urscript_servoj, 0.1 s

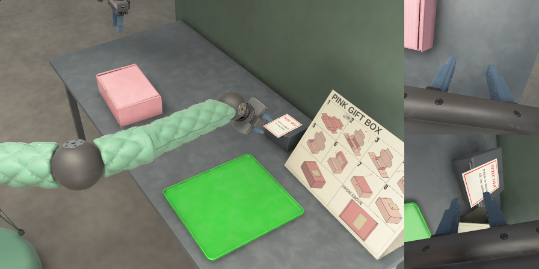R joints 106 41 -118 65 -83 35 -74, 1121 -427 120, 70 11 -71, 70 11 71, 38. L joints 106 43 -98 82 107 -103 41, 861 301 203, -18 0 -98, -2 100 0, 50. Torso joints 503. Base. Camera 437 -1348 1077, 33 67 -66, 90 -45 -1
servoj([1.8526, 0.7211, -2.0640, 1.1295, -1.4547, 0.6174, -1.2849]) # right
rq_move(168) # right
servoj([1.8542, 0.7507, -1.7035, 1.4333, 1.8761, -1.7909, 0.7167]) # left
rq_move(139) # left
set_torso([0.503])
set_base([0.000, 0.000, 0.0000])

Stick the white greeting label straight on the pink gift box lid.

servoj([1.8053, 0.6842, -2.0373, 1.0514, -1.4220, 0.6115, -1.3385]) # right
servoj([1.8540, 0.7502, -1.7036, 1.4322, 1.8761, -1.7909, 0.7163]) # left
set_base([0.000, 0.000, -0.0001])
